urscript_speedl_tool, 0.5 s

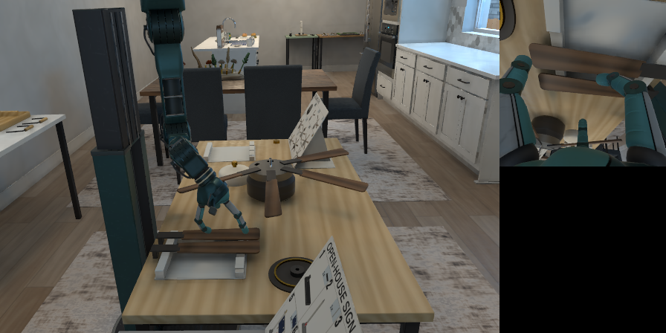R -115 610 1076, 6 98 19, -90 -2 43, 125, tips 0 -90 150, 29 17 153, -77 45 150. Base. Camera 723, -1 37 93, 100 3 0

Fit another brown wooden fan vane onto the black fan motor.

speedl(in_tool([0.087, 0.049, 0.045, -0.27, -0.17, 0.22]), a=5)
rq_move(39)
set_thumb([0.000, 0.000, 0.000])
set_index([0.000, 0.000, 0.000])
set_middle([0.000, 0.000, 0.000])
set_base([0.000, 0.000, 0.000])
